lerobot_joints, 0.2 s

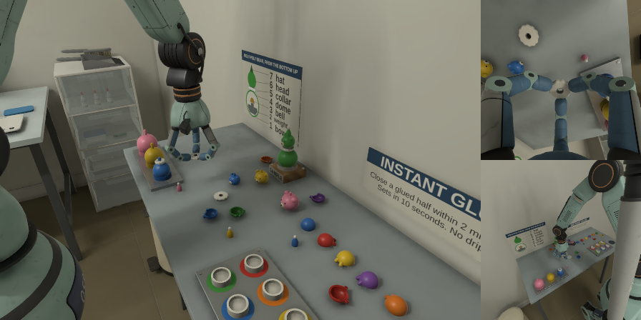R joints -25 17 122 -9 33 -93, 346 165 879, 0 -1 -100, -57 82 -1, 25, tips 0 -21 131, 17 10 131, -18 10 131. Torso joints 239. Base. Camera 145 -501 1239, 38 79 -47, 89 -45 -4
{"j1.pos": -24.7, "j2.pos": 17.4, "j3.pos": 121.7, "j4.pos": -8.7, "j5.pos": 32.9, "j6.pos": -92.9, "grip.pos": 18, "thumb_x.pos": 0.0, "thumb_y.pos": -21.5, "thumb_z.pos": 131.3, "index_x.pos": 16.8, "index_y.pos": 10.2, "index_z.pos": 130.9, "middle_x.pos": -17.7, "middle_y.pos": 10.4, "middle_z.pos": 130.5, "t1.pos": 239.3, "forward.pos": 0.0, "left.pos": 0.0, "turn_left.pos": 0.0}

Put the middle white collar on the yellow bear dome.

{"j1.pos": -32.0, "j2.pos": 17.7, "j3.pos": 121.3, "j4.pos": -9.5, "j5.pos": 33.6, "j6.pos": -85.1, "grip.pos": 7, "thumb_x.pos": 0.0, "thumb_y.pos": -17.8, "thumb_z.pos": 129.4, "index_x.pos": 12.4, "index_y.pos": 7.8, "index_z.pos": 128.4, "middle_x.pos": -13.5, "middle_y.pos": 7.7, "middle_z.pos": 128.2, "t1.pos": 239.3, "forward.pos": 0.0, "left.pos": 0.0, "turn_left.pos": 0.0}
